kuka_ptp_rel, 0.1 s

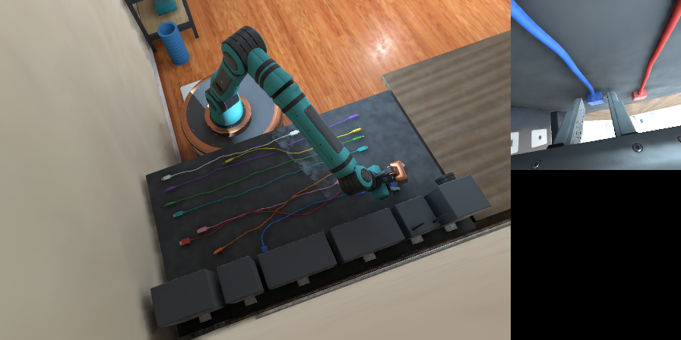R joints -43 24 92 58 51 -94, 601 715 16, -17 75 -64, -97 -23 0, 32. Camera 1003 342 1133, -38 -11 -92, -3 99 -11

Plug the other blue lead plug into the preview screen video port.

PTP_REL {A1 0.02, A2 0.02, A3 -0.01, A4 -0.01, A5 0.06, A6 0.04}
GRIP(0.0)
